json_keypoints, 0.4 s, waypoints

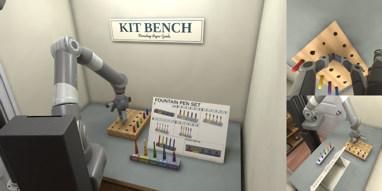R 605 -88 84, 6 3 -100, 87 49 7, 2, tips 0 -16 176, 30 120 161, 0 10 178, -30 120 161. Base. Camera -603 -365 875, 89 10 -45, 8 -100 -6
{"arm": {"points": [597.9, -92.4, 203.2, 595.7, -93.7, 82.7, 615.0, -82.8, 84.3], "thumb": [0.0, -15.8, 175.7], "index": [30.3, 120.5, 160.7], "middle": [0.0, 9.7, 177.7], "ring": [-30.3, 120.1, 160.8]}, "base": [0.0, 0.0, 0.000]}

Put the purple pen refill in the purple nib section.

{"arm": {"points": [585.5, -94.1, 264.7, 584.4, -94.9, 144.3, 601.8, -85.1, 145.7], "thumb": [0.0, -7.6, 172.8], "index": [30.3, 108.1, 169.5], "middle": [0.0, -1.7, 172.5], "ring": [-30.3, 107.3, 170.1]}}
